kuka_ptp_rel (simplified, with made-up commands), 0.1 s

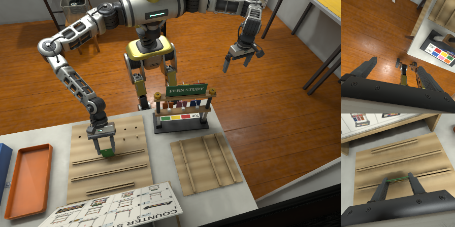R joints 80 67 -106 91 49 -39 60, 553 -413 79, 61 -11 -78, -18 -98 0, 53. L joints 90 57 -77 101 -87 103 -136, 444 278 253, 0 0 -100, 0 -100 0, 110. Torso joints 439. Base. Camera 980 -308 898, -51 24 -83, 39 92 3

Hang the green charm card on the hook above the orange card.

R: GRIP(45.4)
